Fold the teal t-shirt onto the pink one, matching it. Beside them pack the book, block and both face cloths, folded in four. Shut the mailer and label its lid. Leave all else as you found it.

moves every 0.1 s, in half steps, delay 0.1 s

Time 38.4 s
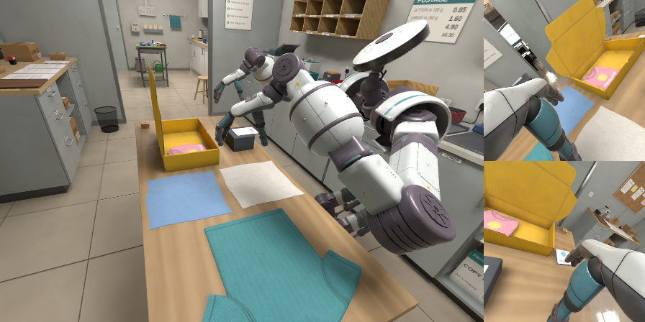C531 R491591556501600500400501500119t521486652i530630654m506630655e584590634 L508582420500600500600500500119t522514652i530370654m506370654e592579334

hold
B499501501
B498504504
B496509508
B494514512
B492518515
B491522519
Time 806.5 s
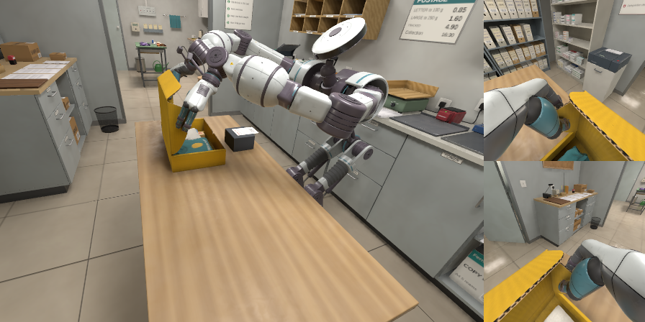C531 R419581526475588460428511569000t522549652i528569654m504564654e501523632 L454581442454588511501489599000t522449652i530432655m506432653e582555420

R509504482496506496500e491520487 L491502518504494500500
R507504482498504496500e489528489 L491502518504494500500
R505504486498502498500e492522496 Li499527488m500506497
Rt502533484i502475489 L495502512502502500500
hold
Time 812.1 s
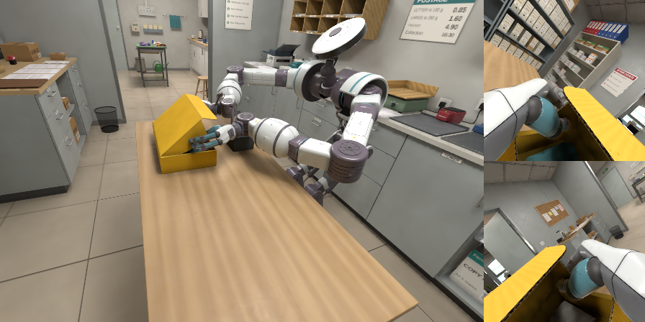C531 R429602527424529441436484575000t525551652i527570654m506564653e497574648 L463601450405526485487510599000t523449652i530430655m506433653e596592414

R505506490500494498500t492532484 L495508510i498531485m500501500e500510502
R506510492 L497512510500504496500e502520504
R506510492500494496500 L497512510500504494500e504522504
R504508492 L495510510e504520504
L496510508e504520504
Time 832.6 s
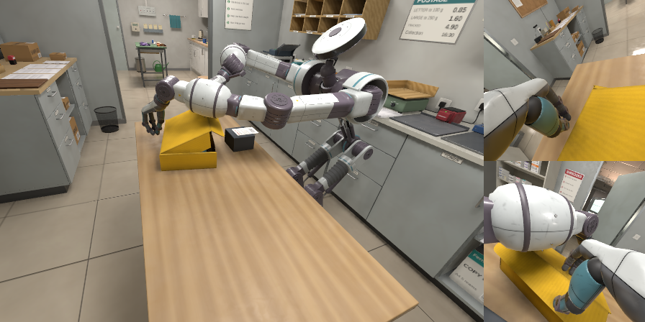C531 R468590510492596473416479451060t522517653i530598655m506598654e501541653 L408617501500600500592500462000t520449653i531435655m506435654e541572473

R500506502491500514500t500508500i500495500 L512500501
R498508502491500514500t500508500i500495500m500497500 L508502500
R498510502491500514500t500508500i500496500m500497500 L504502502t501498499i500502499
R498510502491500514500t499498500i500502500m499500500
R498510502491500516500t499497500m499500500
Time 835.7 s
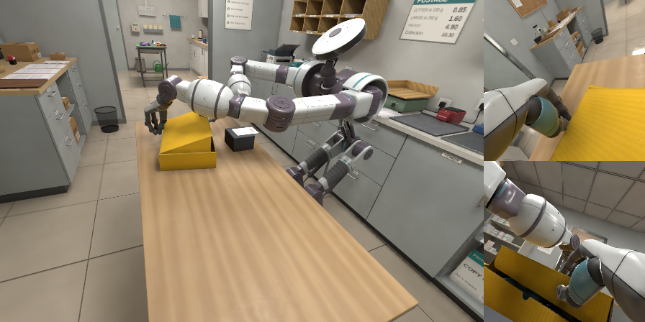C531 R466599511440555442451417472023t524538651i530582654m506581653e501562661 L410616502501600500592499462000t519447652i530434655m506435654e543574469

Rt497496501i500500499
Rt498496501i500501500m500502501
Rt498497500i500501500
Rt498498500i500501500
Rt498498500i500501500m500501500
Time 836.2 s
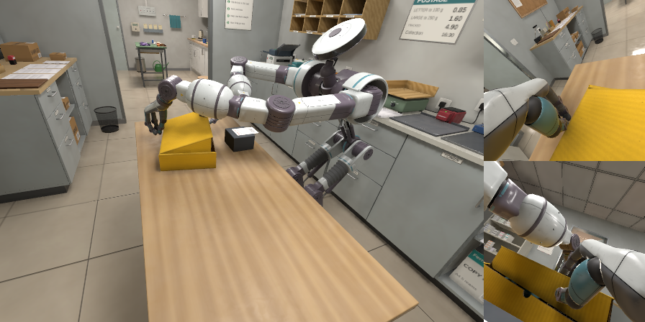C531 R466600511440555442451417472030t524533653i530583654m506583654e501562662 L410616502501600500592499462000t519448652i530434655m506435654e543574469

hold
hold
Rt498499500i500501500
R496502500
R496506500
R496508500502500500500t498499500m500501500
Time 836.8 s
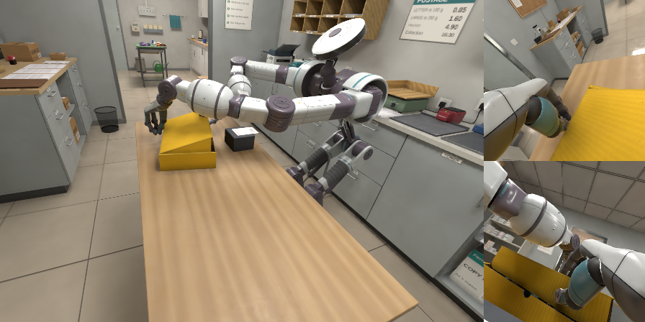C531 R466600511440555442451417472033t524531653i530584654m506584654e501562662 L410616502501600500592499462000t519448652i530434655m506435654e543574468

R498508500502500498500i500501500m500502500
R498508500502502498500t498499500i500502500m500503500
R498510500502502498500i500502500
Rt498499501
R496504500t497499501i500501501
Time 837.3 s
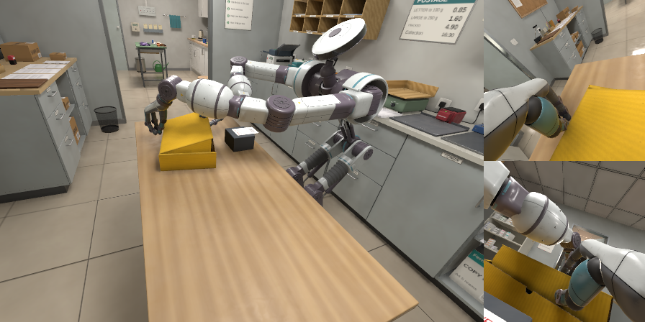C531 R467602511441557443450419471037t523529653i530587654m506587654e501562661 L410616502501600500592499462000t519448652i530434655m506435654e543574468

hold
R496502500500500500500t497500500
Rt497500500
R496502500502500498500t497502500i500498500m500498500
R496502498504500494500t496502499
R496502498507500490500t499506499i500496499m500499500
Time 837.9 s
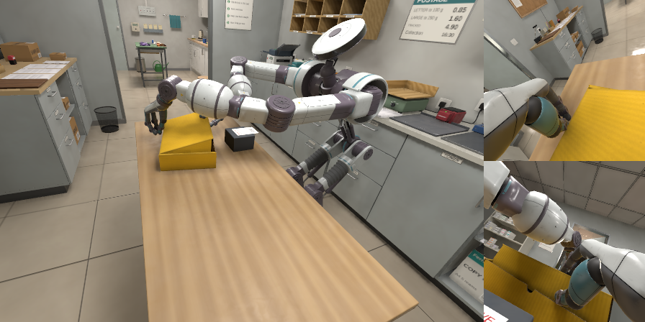C531 R467602511442558443449419470040t522528654i530588655m506588654e501562661 L410616502501600500592499462000t519448652i530434655m506435654e543574468

R498504498509500488500t500508498i500495498m500499499
R500504498511502485500i500495499
R500502498515502481500
R500500498517502479500m500498500
R502500498517502479500
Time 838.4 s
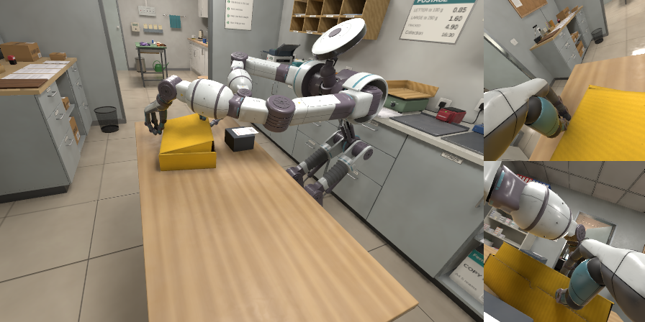C531 R468603511450570449439430464035t523531653i530586655m506587654e501555660 L410616502501600500592499462000t519448652i530434655m506435654e543574468

R502500500519502477500m500498500
R502500500519504477500t499500500m500499500
R504500500519504477500i500499500
R502502498519502477500t500497501i500501500m500499500
R500502498519502477500t500496501i500503500
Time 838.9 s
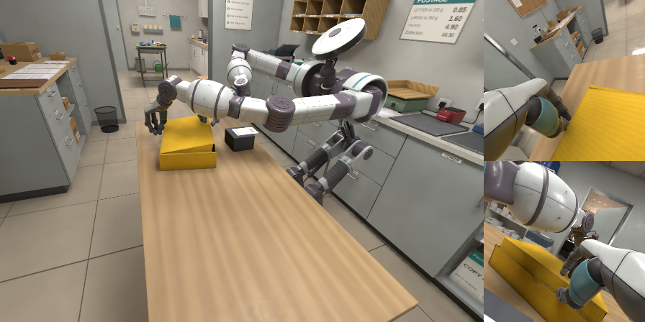C531 R469604512466587465424453455031t522534652i530583654m506588655e502542656 L410617502501600500592499462000t520448652i530434655m506435654e543574468

R500502498519502477500t500495501
R500504498519502477500i500503500e501460474
R500504498519502477500
R500506498519502477500
R498506498517502477500
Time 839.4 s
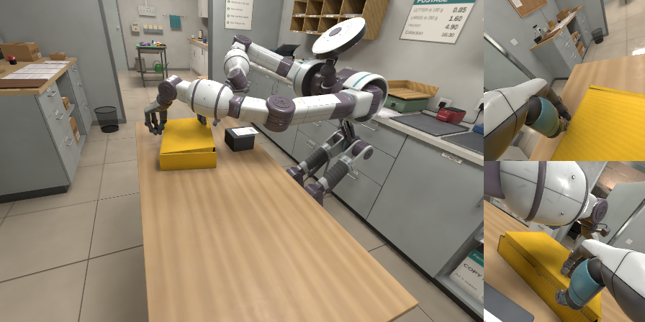C531 R470605512485597481416478450038t521529653i530587654m506588655e502530649 L410617502501600500592499462000t520448652i530435655m506435654e543573468

R496504496517500479500t500499500
R496506498517500479500
R498508498517500479500i500501500m500499500
R498510496519500479500
R498506496515500485500m499500500
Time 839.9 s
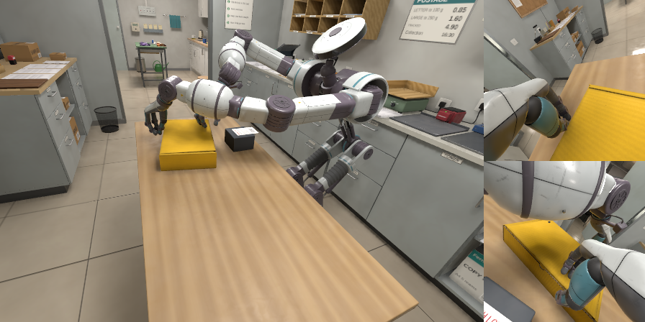C531 R470607512503600495414500449038t521529653i530588654m506587654e502523640 L410617502501600500592499462000t520448652i530435655m506435654e543574468

hold
Rm500501500
hold
hold
R500496500 L494494498t502498500
